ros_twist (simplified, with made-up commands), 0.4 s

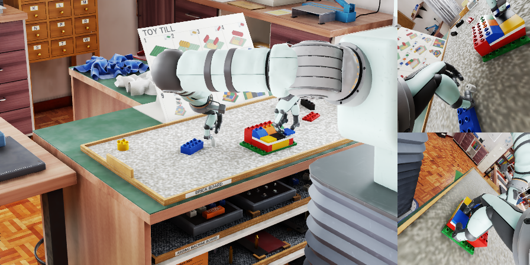R 430 -57 49, -9 0 -100, -3 100 0, 17, tips 14 18 91, 14 58 92, 5 37 53. L 547 106 34, 0 0 -100, -50 87 0, 17, tips 14 -18 90, 14 -60 91, 5 -36 62. Camera -785 1135 723, 75 -55 -37, -59 -81 1

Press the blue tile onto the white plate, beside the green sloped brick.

right_twist: {linear: {x: 0.008, y: 0.007, z: -0.001}, angular: {x: 0.02, y: 0.02, z: 0.07}}
right_gripper: {position: 0.001}
right_thumb: {thumb_x: 0.000, thumb_y: 0.000, thumb_z: 0.000}
right_index: {index_x: 0.000, index_y: 0.000, index_z: 0.000}
right_middle: {middle_x: 0.000, middle_y: 0.000, middle_z: 0.000}
left_twist: {linear: {x: 0.000, y: 0.000, z: 0.000}, angular: {x: 0.00, y: 0.00, z: 0.00}}
left_gripper: {position: 0.017}
left_thumb: {thumb_x: 0.000, thumb_y: 0.000, thumb_z: 0.000}
left_index: {index_x: 0.000, index_y: 0.000, index_z: 0.000}
left_middle: {middle_x: 0.000, middle_y: 0.000, middle_z: 0.000}
